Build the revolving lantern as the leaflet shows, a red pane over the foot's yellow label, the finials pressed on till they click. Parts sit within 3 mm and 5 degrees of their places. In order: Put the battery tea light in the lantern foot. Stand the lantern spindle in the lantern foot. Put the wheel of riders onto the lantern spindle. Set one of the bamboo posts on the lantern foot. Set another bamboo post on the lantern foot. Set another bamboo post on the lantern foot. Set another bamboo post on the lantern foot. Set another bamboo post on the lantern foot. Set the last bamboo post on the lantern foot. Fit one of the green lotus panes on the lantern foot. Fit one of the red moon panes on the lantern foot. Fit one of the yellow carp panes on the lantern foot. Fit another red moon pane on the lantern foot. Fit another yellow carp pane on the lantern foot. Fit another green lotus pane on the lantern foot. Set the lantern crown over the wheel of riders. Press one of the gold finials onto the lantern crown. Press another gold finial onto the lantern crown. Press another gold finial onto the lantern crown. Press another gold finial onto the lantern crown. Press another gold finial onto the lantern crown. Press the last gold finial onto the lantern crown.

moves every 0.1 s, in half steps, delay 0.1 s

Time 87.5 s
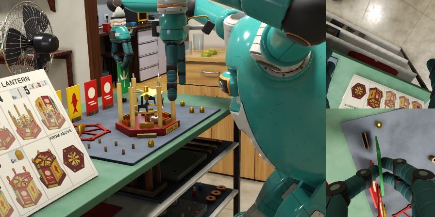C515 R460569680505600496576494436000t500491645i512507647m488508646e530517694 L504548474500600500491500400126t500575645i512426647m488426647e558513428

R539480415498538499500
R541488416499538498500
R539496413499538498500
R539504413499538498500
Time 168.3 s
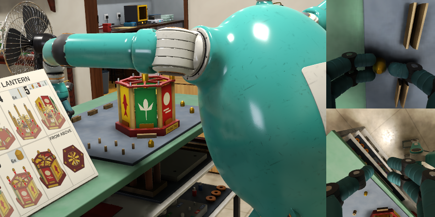C515 R588550648500600500543500410018t500482645i512517646m488517647e658511631 L405608620497600501587503451014t500518630i512487631m488487631e435538551

Lt500496500i500505500m500505500
Lt500500499i500500499m500501499
Lt500498498i500501498m500501498
Lt500497497m500502498
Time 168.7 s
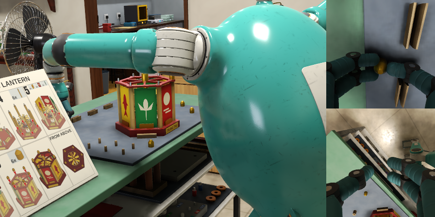C515 R588550648500600500543500410018t500482645i512517646m488517647e658511631 L405608620497600501587503451008t500516630i512490631m488490631e435538551

L500498500t500496498i500503499m500503499
L500496500
L499488502
L500480500
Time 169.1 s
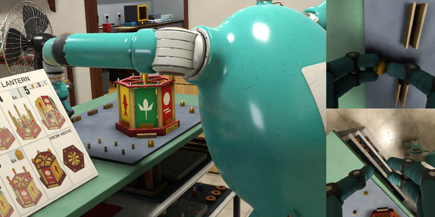C515 R588550648500600500543500410018t500482645i512517646m488517647e658511631 L405608620497600501587503451008t500515629i512490630m488490631e435538551

L504462499502508501500
L509444496502520501500
L524426490500528500500e489450472
L540418482500534500500
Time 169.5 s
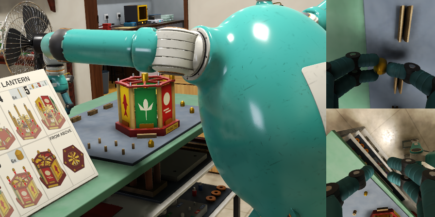C515 R588550648500600500543500410018t500482645i512517646m488517647e658511631 L406600620497600502583504445008t500515629i512490630m488490631e434533549

L557422477500536500500
L568430472500536500500
L575438469500536500500
L577440470500536500500
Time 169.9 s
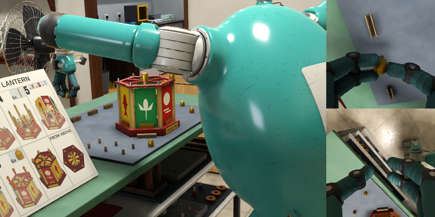C515 R588550648500600500543500410018t500482645i512517646m488517647e658511631 L418583615497600504566505425008t500515629i512490630m488490631e431522539

L579444471500536500500
L582448467500538500500
L584448468501536498500
L582450467501536498500
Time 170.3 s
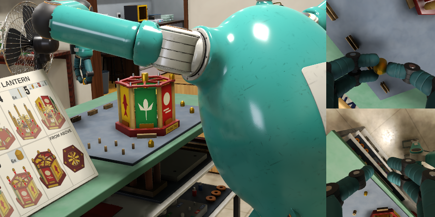C515 R588550648500600500543500410018t500482645i512517646m488517647e658511631 L435571608497600505542506410008t500515629i512490630m488490631e430516531

L582458469501534498500e504472485
L579472472500532500500
L564484479500526500500
L544496485499516498500
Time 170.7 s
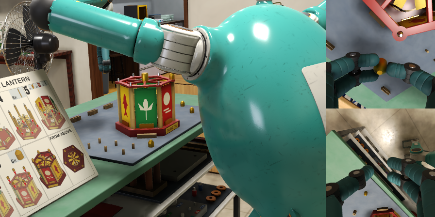C515 R588550648500600500543500410018t500482645i512517646m488517647e658511631 L453562602498600507517507402008t500515629i512490630m488490631e430510528

L526500491499510498500
L514500494501506498500
L507500498
hold
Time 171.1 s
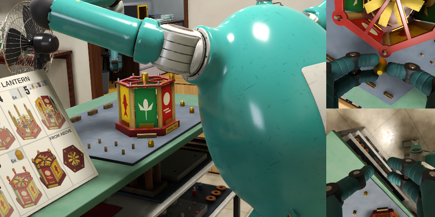C515 R588550648500600500543500410018t500482645i512517646m488517647e658511631 L460561599500600507508507401008t500515629i512490630m488490631e431510528

hold
Lt500497500m500503498
L500502500
L503508497
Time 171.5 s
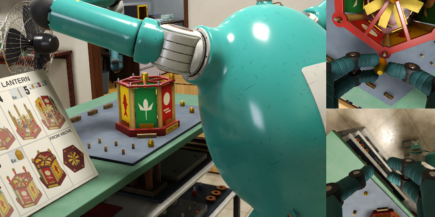C515 R588550648500600500543500410018t500482645i512517646m488517647e658511631 L460561599500600507508507401008t500515630i512490630m488490631e430510527

L506516493
L504520495
L502520499
L500516500
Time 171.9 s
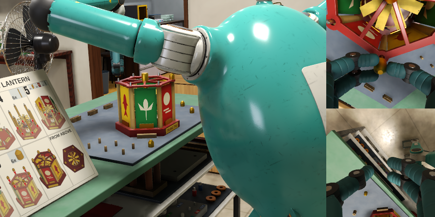C515 R588550648500600500543500410018t500482645i512517646m488517647e658511631 L461565598500600507508507401008t500515630i512490631m488490630e430511527

L500514500
L500512500
L500510500
hold
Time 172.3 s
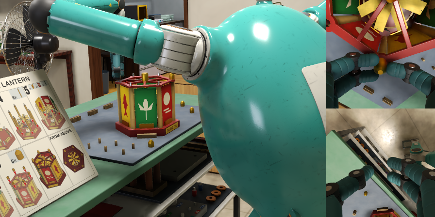C515 R588550648500600500543500410018t500482645i512517646m488517647e658511631 L461568599500600507508507401008t500515630i512490631m488490630e430513527

hold
hold
Lt500495497i500504498m500504497
L500500500t500490494i500509496m500509495
L500502500t500484489i500513492m500514492
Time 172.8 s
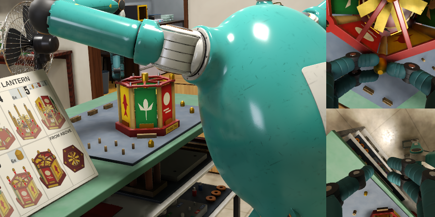C515 R588550648500600500543500410018t500482645i512517646m488517647e658511631 L461568599500600507508507401007t500515630i512490630m488490630e430513527

L500504500t500483489i500515491m500515491
L500506500t500482488i500516490
L500510500m500515491
L500516500
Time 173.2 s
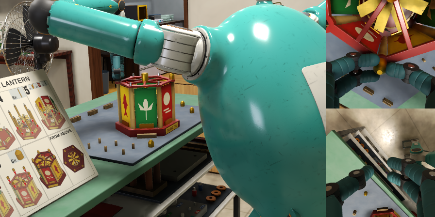C515 R588550648500600500543500410018t500482645i512517646m488517647e658511631 L461568599500600508508507401006t500514629i512491630m488492630e430513527

L501520498
hold
hold
L496510499
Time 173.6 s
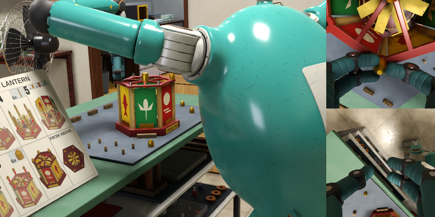C515 R589550648500600500543500410018t500482645i512517646m488517647e658511631 L462569599500600508508508401006t500514629i512490630m488492630e429513527

L496502499
L498496499
L500492500
L500492500
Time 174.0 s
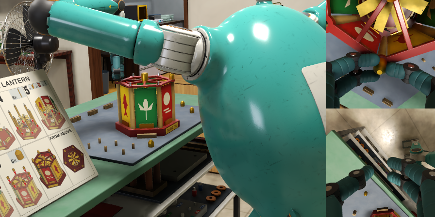C515 R588550649500600500543500410018t500482645i512517646m488517647e658511631 L461568599500600507508507401006t500514629i512491631m488492630e429513527

hold
L500498500
hold
Lt500486491i500512493m500511493
L500502500t500495497i500504498m500504498
L500506500t500501500i500499500m500499500
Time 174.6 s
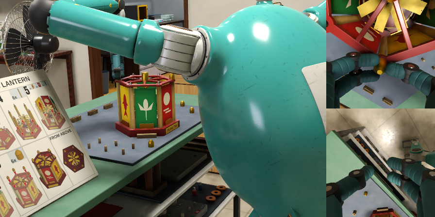C515 R588550648500600500543500410018t500482645i512517646m488517647e658511631 L461568598500600507508507401006t500514629i512491631m488492630e430513527

L500506500t500502500i500498500m500498500
Lt500504500i500497500m500497500
Lt500504500i500496500m500496500
L500498500t500510501i500487500m500486500
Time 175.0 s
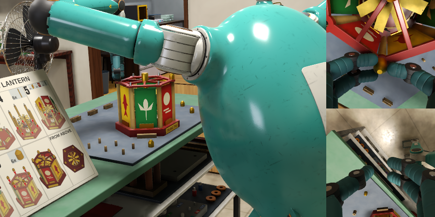C515 R588550648500600500543500410018t500482645i512517646m488517647e658511631 L461568599500600507508507401011t500517630i512488631m488489631e429513527

L500490500t500507500i500489500m500488500
L500482500t500504500i500492500
L500474500m500497500e506480500
L500466500t500499500e506480500
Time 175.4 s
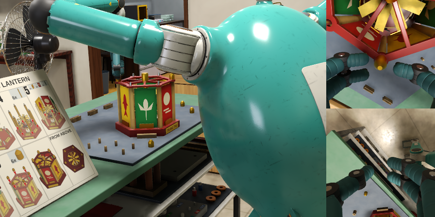C515 R588550648500600500543500410018t500482645i512517646m488517647e658511631 L461566598500600507508507401030t500524630i512477631m488477631e430513527

L500452500e506484502
L498446499e508480502
L500462500
hold
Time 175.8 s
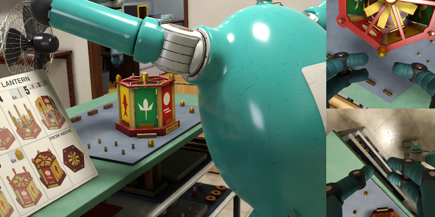C515 R588550648500600500543500410018t500482645i512517646m488517647e658511631 L461555599500600508508507401029t500524630i512477631m488477631e431508527

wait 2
Rt500497501i500503501m500503501
Rt500484505i500516504m500517504 L500500500
Rt500463505i500536505m500534504
Rt500454501i500549500m500548500
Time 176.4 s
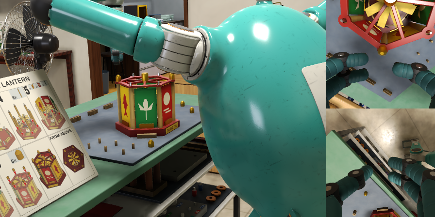C515 R588550648500600500543500410026t500478647i512521648m488521648e658511631 L461555598500600507508507401029t500524630i512477631m488477631e431507527

Rt500460496m500539497
Ri500526495m500528495
Rt500487496
Ri500506498m500506498
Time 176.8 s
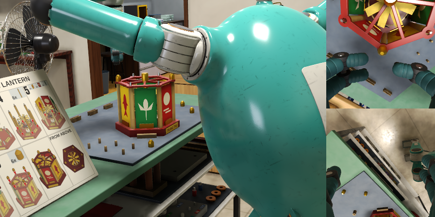C515 R588550648500600500543500410121t500430647i512568649m488568649e658511631 L461555598500600507508507401029t500524630i512477631m488477631e431507527

Rt500497499
hold
B500500504
B500500515
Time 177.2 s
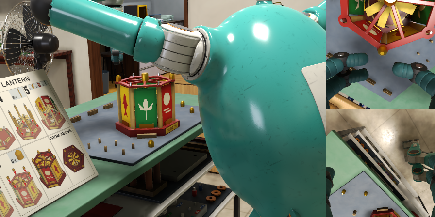C515 R588550648500600500543500410126t500425645i512574647m488574647e658511631 L461555598500600507508507401029t500524630i512477631m488477631e431507527

B501499531
B501499546
B501499558
B502499565
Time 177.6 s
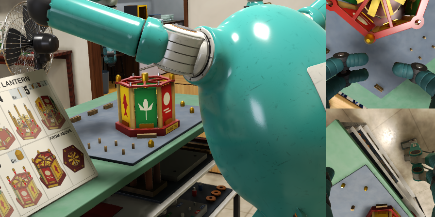C515 R578550650500600500550500414126t500425645i512574647m488574647e649511639 L456555590499600507517507402029t500524630i512477631m488477631e432507516

B502499568
B501499567
B501500562
B501500552
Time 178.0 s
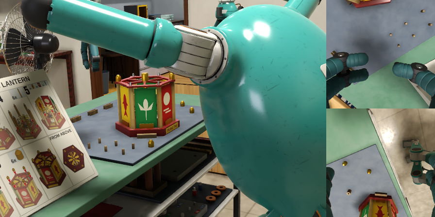C515 R553550651500600500567500426126t500425645i512574647m488574647e625511654 L445555567498600507536507407029t500524630i512477631m488477631e437507490

B501499540
B501499525
hold
hold
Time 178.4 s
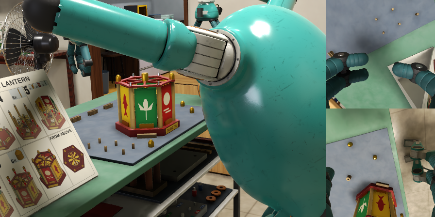C515 R537550649500600500576500435126t500425645i512574647m488574647e608511661 L441555552497600507548507413029t500524630i512477631m488477631e443507474

hold
hold
hold
R493502481t500505500i500495500m500495500 L502498492500492500500
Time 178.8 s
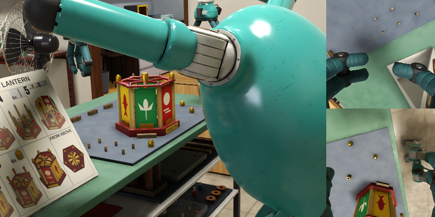C515 R537550649500600500576500435126t500425645i512574647m488574647e608511661 L441555552497600507548507412029t500524630i512477631m488477631e443507474

R483504458t500512500i500488500m500488500 L505498481500484500500
R471504434t500512500i500489500m500488500 L507496469498476499500
R463502417t500510500i500490500m500489500 L509494461498468499500
R458502405t500507500i500489500m500489500 L511494455498464499500
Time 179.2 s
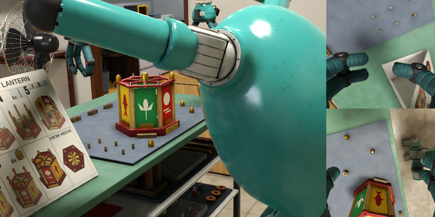C515 R534551640500600500576500435112t500435646i512564647m488563647e602510664 L443554548497600506557507418029t500524630i512477631m488477631e444507471

R455504404t500506500i500489500m500489500 L509492453499464498500
R453506403t500505500i500490500m500489500e381482508 L509492453499464498500
R453508401499500498500t500506499i500490499m500489498e374480497 L509494453498462499500
R453508401t500507500i500489496m500489494e371478484 L511494453498462499500
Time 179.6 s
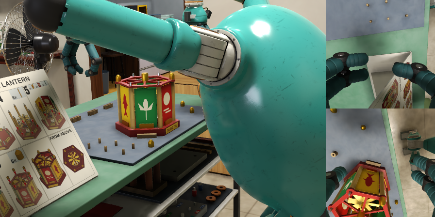C515 R524552619500600500576500435092t500443646i512552647m488551647e578508668 L445553538496600504577505437029t500524630i512477631m488477631e447506462

R453508401t500508500i500489492m500488489 L511492453499462498500
R455506402t500509499i500487485m500487486 L509492453499462498500
R457506402t500509496i500489487m500489489 L507494452499464498500
R458508401t500509492i500496493m500497494e392482440 L507494452501464498500
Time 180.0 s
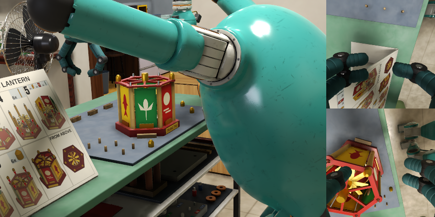C515 R514553597501600500576499435068t500452646i512537639m488535637e550503662 L447551527496600502592504462029t500524630i512477631m488477631e452506453

R460512401t500509489i500497497m500498498e401484432 L507496454500462500500
R459520403t500512487i500497499e408490428 L505496454498462499500
R458532407t500509495i500500499m500498499e415500426 L503496453499464498500
R457550417498500499500t500501503i500498499m500496499e426514433 L503496453499464498500
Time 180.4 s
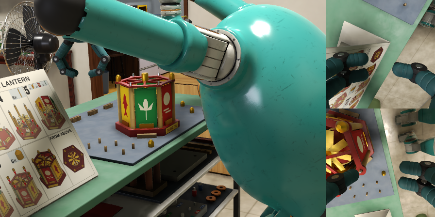C515 R505556576501600500576499435049t500465634i512530631m488530631e527500646 L449550517497600501599503490029t500524630i512477631m488477631e457507444

R458566430t500497502i500499500m500499500 L502496451499462498500
R459580447t500500496 L501496452501462498500
R463592462498500501500t500503494 L503498453501464498500
R466600474t500502497 L503498453499464498500
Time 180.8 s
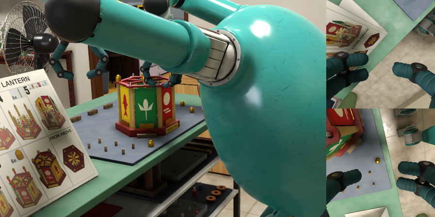C515 R495570560502600500576498435045t500467633i512529631m488528630e511506632 L449549506498600500598502519029t500524630i512477631m488477631e464509435

R470600481i500498499m500498499e471556479 L501498454499464498500
R474592488498500499500t500502500i500499500m500501500e478552483 L499500458500466500500
R479578494i500500501e484546489 L500502463500472500500
R487556496i500501500 L501502475500480500500
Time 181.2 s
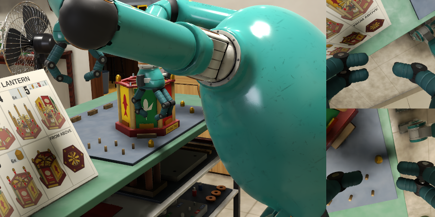C515 R489591555503600499576497435042t500469630i512528630m488527630e504518627 L450549496500600500590500544029t500524630i512477631m488477631e471511428

R492536498 L500502485500488500500
R496514499
R500504500 L501500498
hold
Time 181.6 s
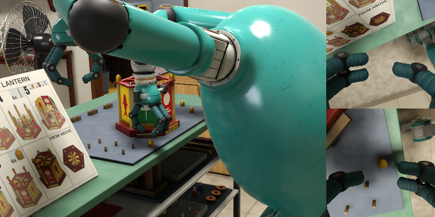C515 R487600554503600498576497435041t500471630i512529630m488529630e502524625 L450549492500600500585500553029t500524630i512477631m488477631e475512425

hold
R502506499t500504499i500496500m500496500
R502514499t500505499i500495500m500495500
R502526499499500502500t500505500
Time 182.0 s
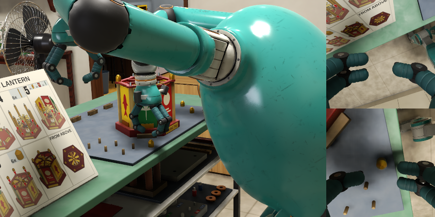C515 R487601554503600498576497435038t500472629i512527630m488527630e502524625 L450549492500600500585500553029t500524630i512477631m488477631e475512425

R501534498i500495500m500495500
R501534498i500495500m500495500
R500528500t500502500i500495500m500495500
R500516500t500503500i500495500m500495500
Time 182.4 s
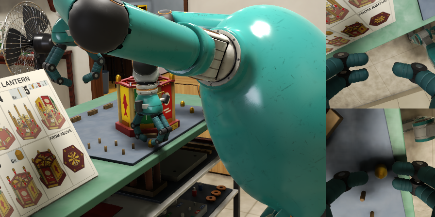C515 R487608554502600498576497435029t500476630i512521630m488521630e502528625 L450549492500600500585500553029t500524630i512477631m488477631e475512425

Rt500503499i500495500m500495500
Rt500504500i500495500m500495500
Rt500504500i500495500m500495500
Rt500504500i500495500m500495500
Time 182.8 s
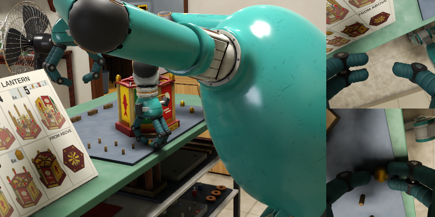C515 R487609554502600498576497435019t500480629i512516630m488516630e501530625 L450549492500600500585500553029t500524630i512477631m488477631e475512425

Rt500504500i500495500m500495500
Rt500504500i500495500m500495500
Rt500504500i500495500m500495500
Rt500499500i500500501m500495500
